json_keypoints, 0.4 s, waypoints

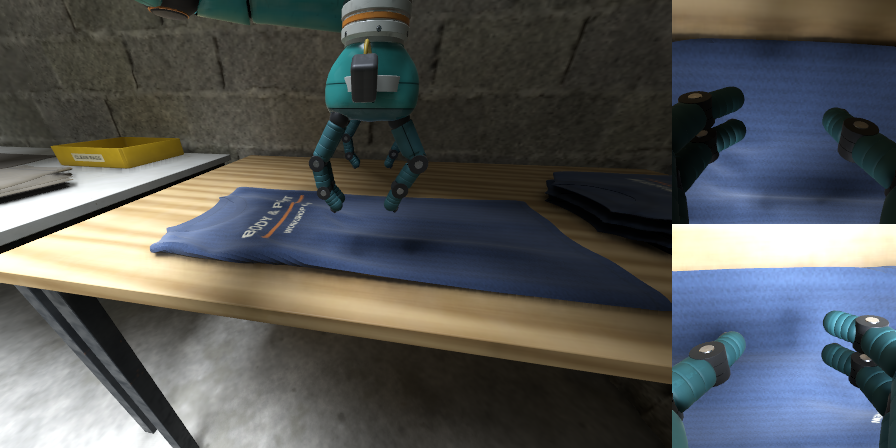R 374 222 100, -1 0 -100, -59 81 0, 49, tips 0 -34 145, 12 32 147, -12 32 146. L 552 343 101, 0 0 -100, 59 -81 0, 49, tips 0 34 145, 12 -33 147, -12 -33 147. Base. Head 45 28. Camera 168 64 200, 62 62 -47, 71 -71 0
{"right": {"points": [374.6, 222.2, 220.4, 394.2, 194.5, 100.3, 353.6, 250.0, 100.6], "thumb": [0.0, -33.6, 145.4], "index": [11.5, 32.4, 146.7], "middle": [-11.5, 32.2, 146.4]}, "left": {"points": [552.6, 343.6, 220.6, 572.4, 315.1, 100.6, 531.8, 371.3, 100.6], "thumb": [0.0, 33.7, 145.3], "index": [11.5, -32.8, 146.6], "middle": [-11.5, -32.5, 146.6]}, "base": [0.0, 0.0, 0.000], "head": [0.786, 0.489]}

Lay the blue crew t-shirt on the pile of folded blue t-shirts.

{"right": {"points": [379.8, 218.2, 141.6, 398.1, 191.7, 20.9, 357.8, 247.9, 22.3], "thumb": [0.0, -33.4, 145.3], "index": [11.5, 32.5, 146.6], "middle": [-11.5, 32.3, 146.3]}, "left": {"points": [556.0, 338.0, 141.3, 574.8, 310.2, 21.0, 534.8, 366.6, 21.6], "thumb": [0.0, 33.8, 145.3], "index": [11.5, -32.9, 146.5], "middle": [-11.5, -32.7, 146.5]}, "head": [0.784, 0.489]}
